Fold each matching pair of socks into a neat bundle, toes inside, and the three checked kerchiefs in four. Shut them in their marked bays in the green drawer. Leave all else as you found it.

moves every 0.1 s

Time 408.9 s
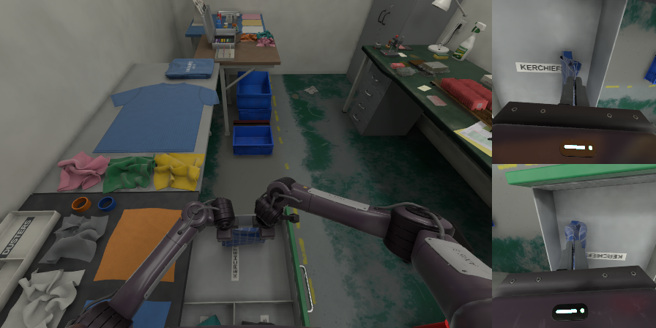C549 R518688331500599517504517402003e583598289 L484688330499598517497483598003e432625252 E500549

R501515480 L501515480499500499500
R501515480499500500500 L500515479498500500500
R501515480499500500500 L501515480498500500500
R501516480499500500500 L500516480498500500500
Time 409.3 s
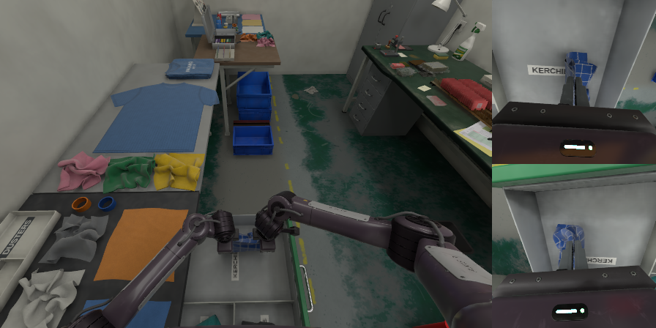C549 R518695323501599515504515401003e584601286 L484696322500599515497485599003e429625249 E500549

R501515481498500500500 L500514482
R500512483498500501500 L501513483498500500500
R500511484498500501500 L501512484498500500500
R501512484497500500500 L501512483498501500500
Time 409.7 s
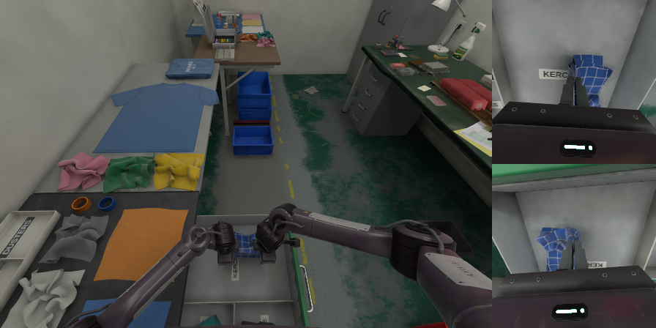C549 R518701316500599512504512401003e585604283 L484702315500599512497488599003e426625247 E500549

R501513484 L500512484498500500500
R500512484498500500500 L500512484497500500500
R501512483497500500500 L500512484
R501512484 L501512484498500500500
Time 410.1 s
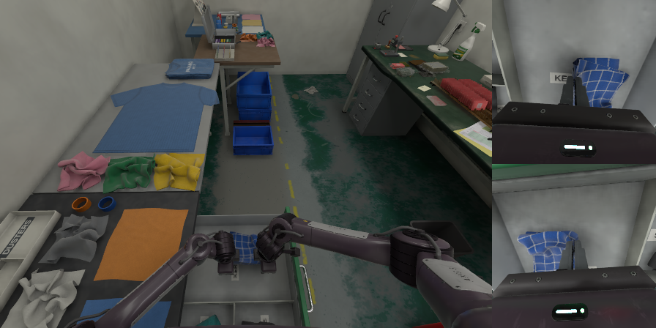C549 R519707309500600508504508400003e585606281 L484707308500600508497492600003e425625245 E500549

R500511485498500500500 L500512485498500500500
R501511486 L501511485498500499500
R500511487499500500500 L500511486498500500500
R501511487498500500500 L500511487
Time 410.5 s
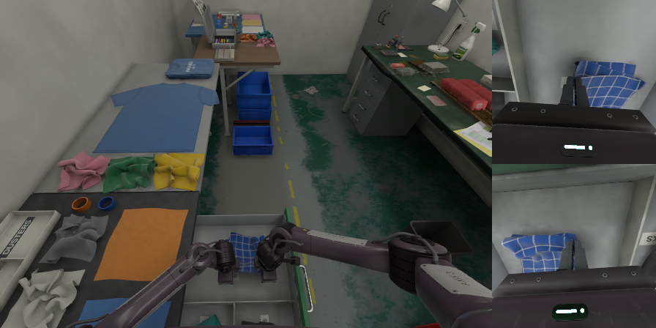C549 R519713303500600506504506400003e584608278 L484713302500600505497495600003e424625243 E500549

R501511486 L501511487499500500500
R500510487499500500500 L500510488498500500500
R500506492 L500506492
hold
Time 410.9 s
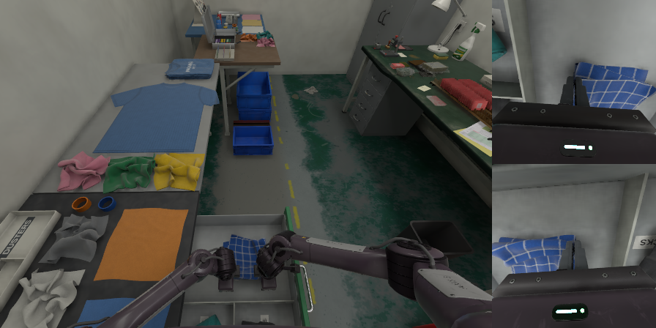C549 R519717299500600504504504400003e583609277 L485717297500600503497497600003e424625243 E500549

L500500499
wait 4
R500499499500500500526 L500499499500500500525
hold
hold
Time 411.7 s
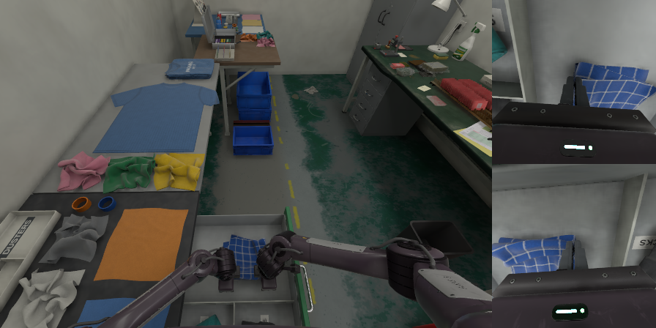C549 R519717298500600504504504400003e584609277 L485717297500600503497497600004e424625243 E500549

hold
R500500499
hold
hold
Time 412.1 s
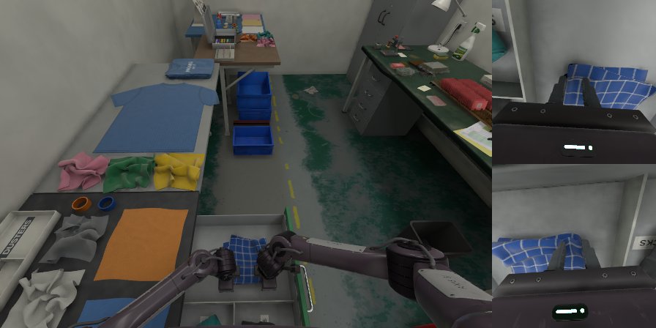C549 R519717298500600504504504400029e584609277 L485717297500600503497497600028e424625243 E500549

hold
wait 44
R501493494 L500493494
R501485488 L500485488
R500476489499500500500 L500477489
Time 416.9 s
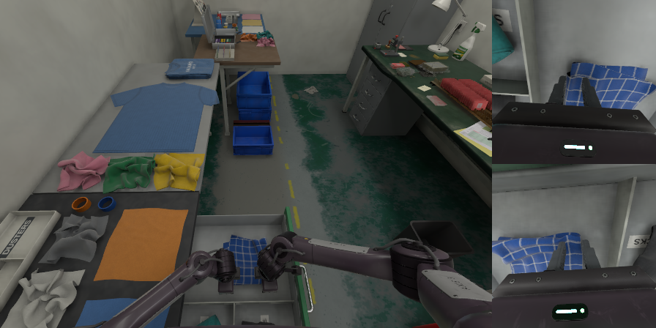C549 R519714296500600504504504400029e586609276 L485714295500600503497497600028e423625240 E500549

R500470493498500500500e507493504 L500470494499500500500
R500468497498500500500 L501468496497501500500
R500468499 L500469497
R500469503501500501500 L499470503501500500500
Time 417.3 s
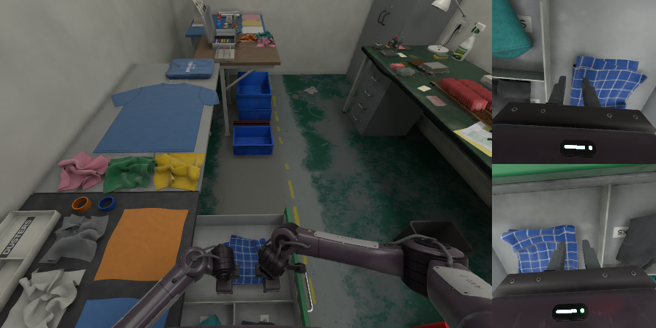C549 R519700294500600502503502400029e590606277 L485700293500600501498499600028e427626232 E500549

R499471507504500503500 L499471508504500500500
R499472510505501503500 L499471511506500500500
R499472512505500503500 L500471511506500500500
R499471512506500504500 L499472511506500501500
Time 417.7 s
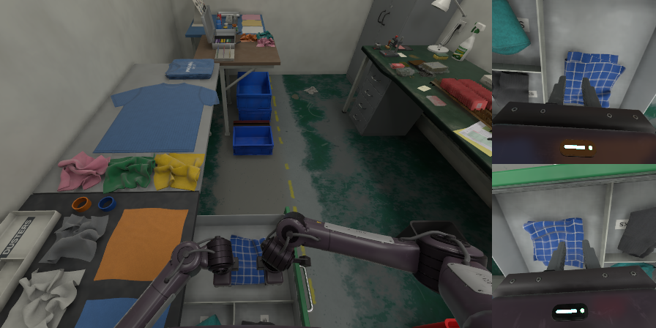C549 R519688299495600508503509400029e594602278 L484688298501600508498492600028e429626228 E500549

R500472511506500504500 L499472512506500501500
R499472511506500504500 L500472511506500500500
R499473510505500503500 L500474510506500500500
R499483506503501502500 L499483506
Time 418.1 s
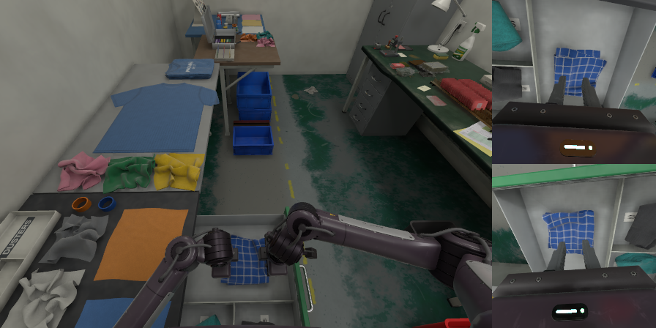C549 R519675304489598517502517402029e599598278 L484676303500598517498483598028e430626227 E500549

hold
R500500499
hold
hold
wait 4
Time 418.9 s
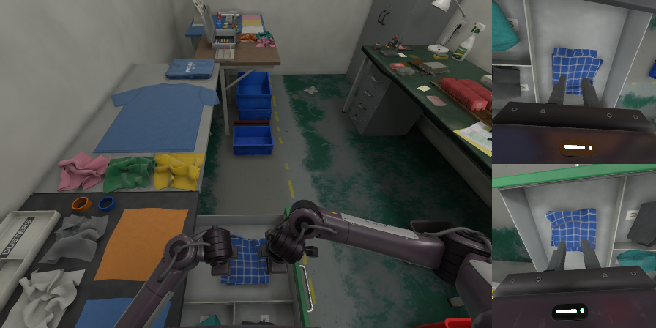C549 R519674304489598518501518402029e600598277 L484674303500598518498482598028e431626227 E500549

R501496504501506502500 L500504504500493498494
R502493509501513504500 L500508509501486497500
R502492512501515505500 L501509511501485497500
R502492512501515505500 L501508512501485497500
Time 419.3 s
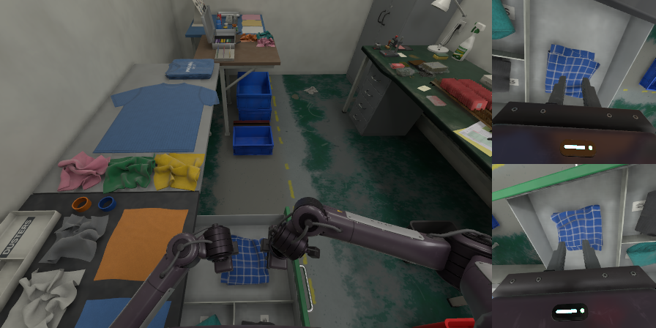C549 R519672308487597521485519403029e602597276 L484677307500598519481482597028e429626231 E500549

R502492512501516505500e504496500 L501509511501484496500
R502492512501516505500 L500509511501484496494
R502492512501515505500 L501509511501485496500
R503492511500515505500 L501509511501485497495
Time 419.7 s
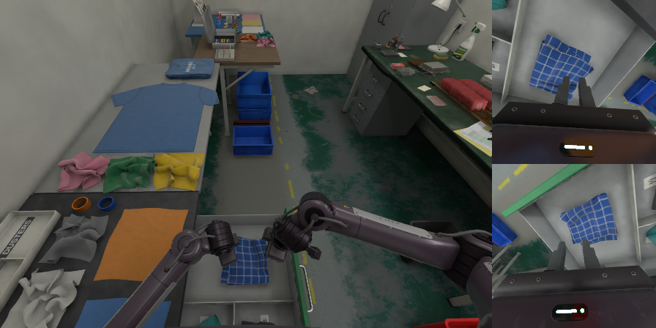C549 R521669314485596526461518410029e604596275 L485681312501598520458483589015e427626235 E500549

R503492512500515505500 L500509511501485497500
R503492512501515504500 L500508511501485497500
R503492512501515504500 L500509510501485496500
R502492512501515505500 L500509511501485496500
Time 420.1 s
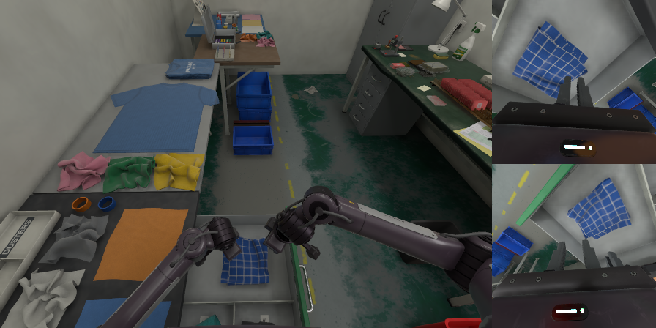C549 R522665319485594529440515421029e604596274 L485686317501598521438484577010e427626238 E500549

R503492512501516505500 L501508511501485497500
R503492512501516505500 L501508510501484497503
R503492512501515505500 L501509511501484496500
R503492512501515505500 L500509511501485496500
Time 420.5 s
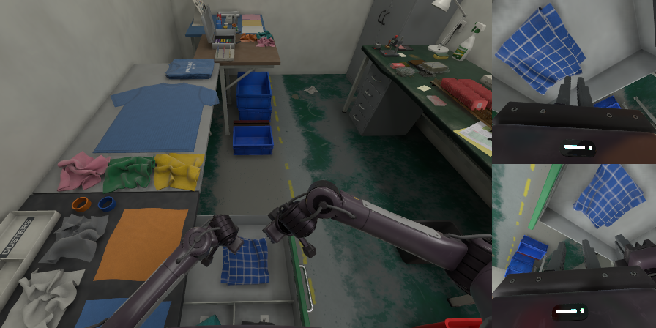C549 R523662325485593534422510438029e605596273 L486690322501598522420487559010e429626241 E500549

R503492512501515504500 L500508511501485497500
R502492511501515504500 L500508511501485497497
R503492512501515505500 L500509511501485497500
R503492512501515505500 L501509510500485496500
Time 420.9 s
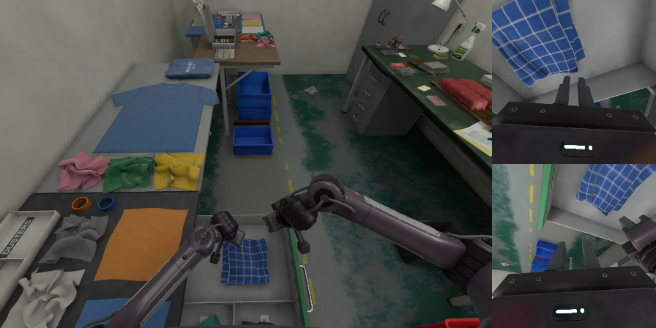C549 R525659330487591539410505458029e604597273 L486694328500597523408491539013e432626244 E500549

R503492512501516505500 L501509510501485496500
R503492511501516505500 L500509511501484497500
R503492511501515505500 L500508511501484497500
R503491512501515504500 L500508511501485497500
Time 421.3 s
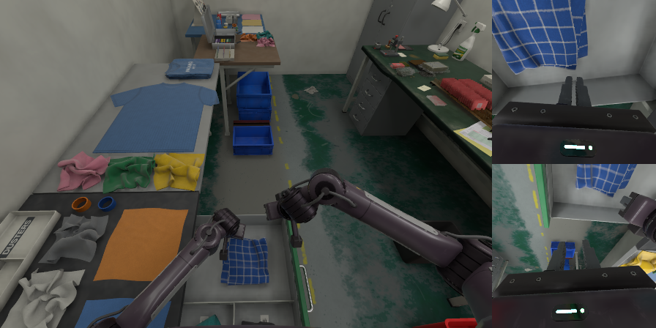C549 R527656336490590543402498480029e602598274 L486698333500597523401496516006e436627246 E500549

R503492512501515504500e494500506 L500508511501485497500
R502492511501514505500 L500510510501486497500
R502495506501509503500 L501519508501491498500
L501528506
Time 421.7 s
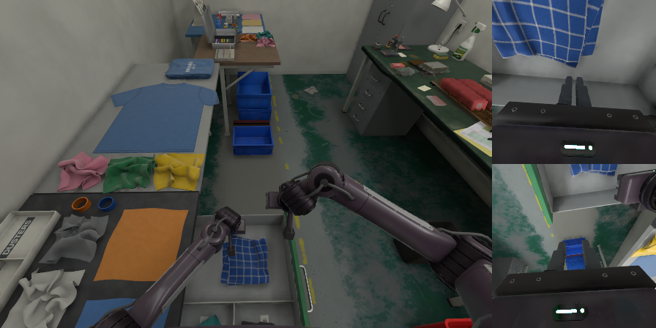C549 R528653340493589545400492500029e600599275 L487705337499597524400500497006e441626250 E500549

L500531504
L500529503
L500517501
L500504500
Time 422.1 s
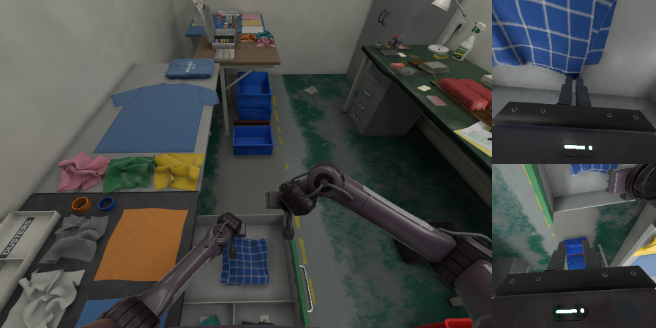C549 R528653340493589546400492500029e600599275 L487716339499597524400499497006e445625255 E500549

L500499499
hold
L499500499
L499504500
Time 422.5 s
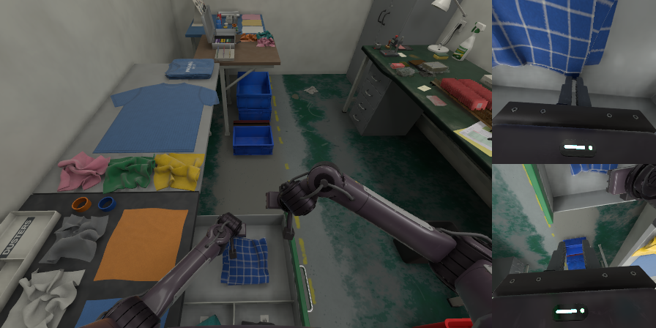C549 R528653341493589546400492500029e600599275 L487716339499597524400500497006e445625255 E500549

L500508501
L501509501
L500508502
L499505500
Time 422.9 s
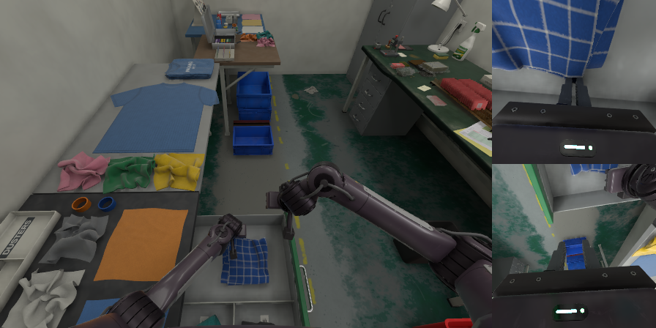C549 R528653340493589546400492500029e600599275 L487721340499597524400500497006e447625257 E500549

hold
hold
L496500498
L493501498
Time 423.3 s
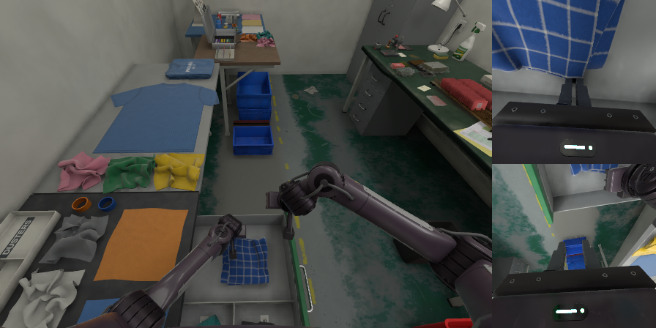C549 R528653341493589546400492500029e600599275 L487721340499597525400500497006e447625257 E500549

L492501498
L491501497
L490501497
L490501497
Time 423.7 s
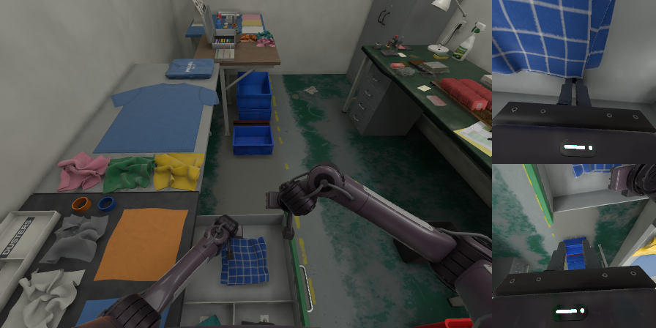C549 R528653341493589546400492500029e600599275 L483721339499597525400500497006e445625256 E500549

L491501497
L491501497
L491501497
L491501497
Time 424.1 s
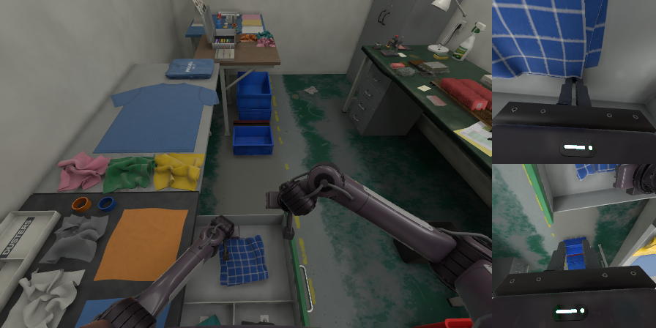C549 R528653341493589546400492500029e600599275 L480721339499597525400500497006e443626254 E500549

L494501498
hold
hold
hold
L499490500
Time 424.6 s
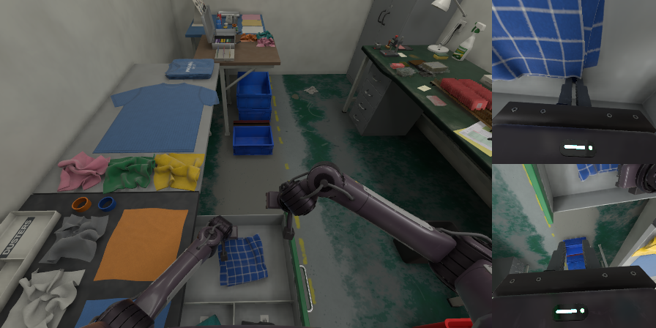C549 R528653341493589546400492500029e600599275 L479721339499597525400500497006e442626254 E500549

L499480500
L500475498e491501494
L500476493e491501492
L502476493e493502491
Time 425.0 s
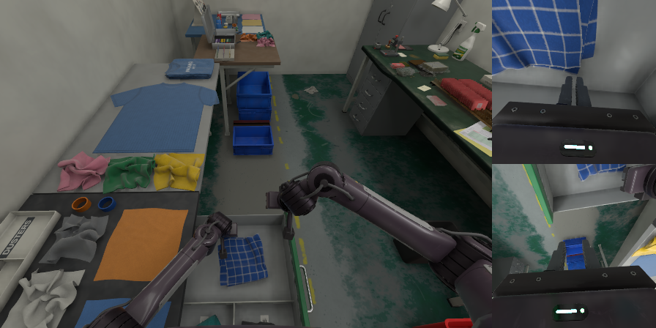C549 R528653340493589546400492500029e600599275 L479711337499597525400500497006e438626249 E500549

L502478492e495502491
L502477492e496501491
L501479493e497500493
L500487496e499500497
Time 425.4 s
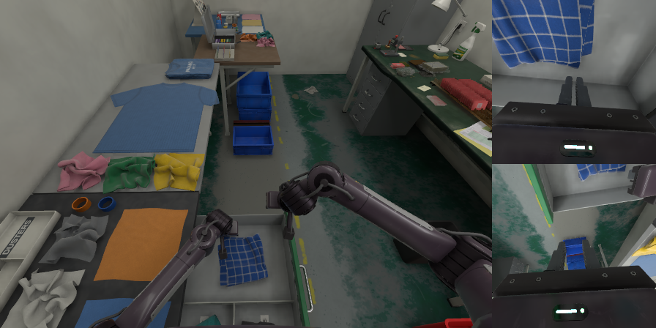C549 R528653341493589546400492500029e600599275 L480701335499597525400500497006e436627245 E500549

hold
hold
hold
L498480498500500500524
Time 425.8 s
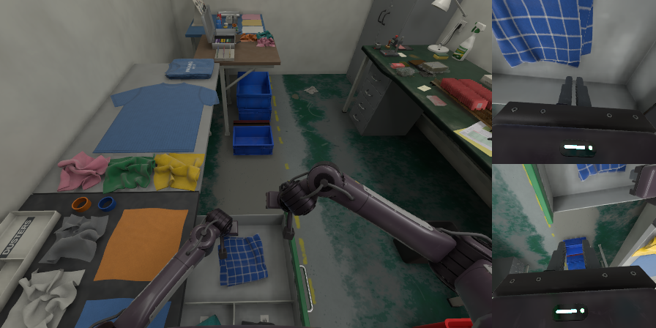C549 R528653341493589546400492500029e600599275 L480701334499597524400500497006e435627245 E500549

L496462496501500500500
L494456495502500500500
L494457494
L494456495501500500500
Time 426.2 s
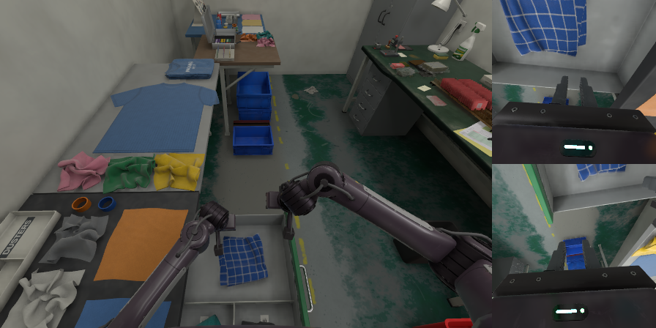C549 R528653341493589546400492500029e601599275 L478683333499596526400500497028e433627240 E500549

R499500500 L495458498502500500500
R493501501500502500500 L494465510504502500500
R486502503501504500500 L494472523505505500500
R482503504501504499500 L493475530505506500500
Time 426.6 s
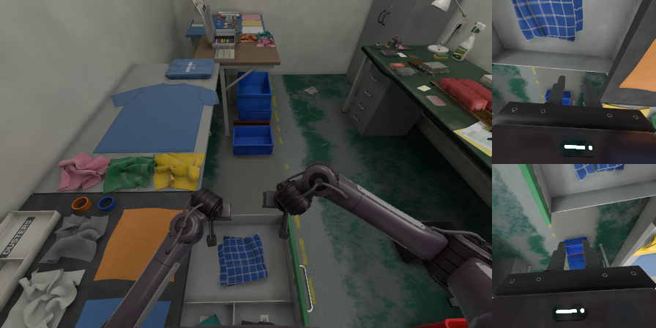C549 R525654342494588546400492503029e597600277 L476667337500595531400500500030e434627240 E500549

R482503504501504499500 L493475531506506500500
R483502503502504500500 L494475530507505500500
R485502502502504500500 L494476527506505500500
R491501501 L497485516
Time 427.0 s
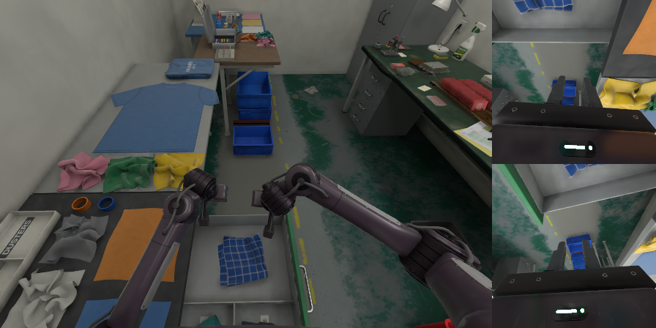C549 R518655343498588548401493509029e590603280 L473657350503592539400500509030e439627247 E500549

L499495505501501500500
R500499499 L500499500501500500500
hold
hold
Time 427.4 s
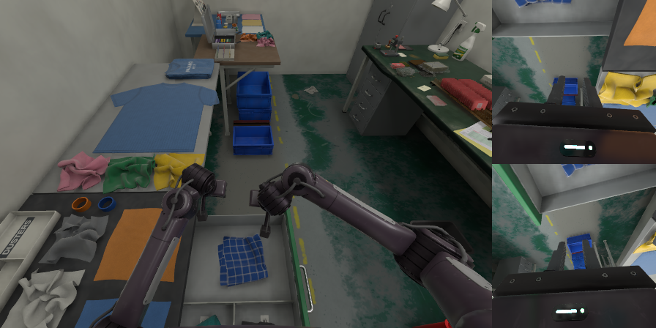C549 R517655344498588548401493509029e589604280 L473656352504591540400500510030e439627248 E500549

B499501503
B498503509
B498504515
R498499498 B497506521
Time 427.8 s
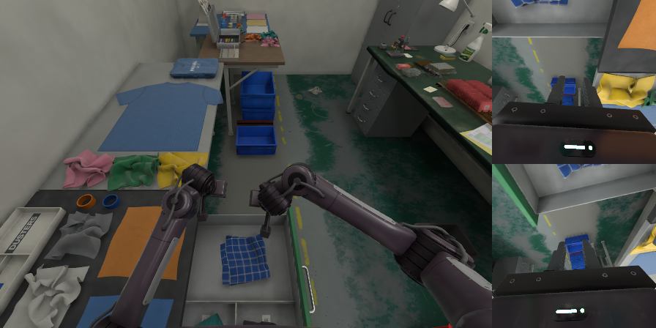C549 R517656344498588548401493509029e588604280 L473656352504591540400500510030e439627248 E500549

B495508527
B494509532
B493511538
B492513543
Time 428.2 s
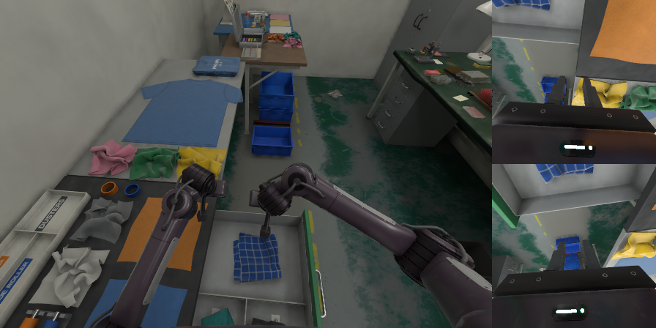C549 R517656343498588548401493509029e588604280 L473656352504591540400500510030e439627247 E500549

B491514548
B490515554
B489516558
B488517562
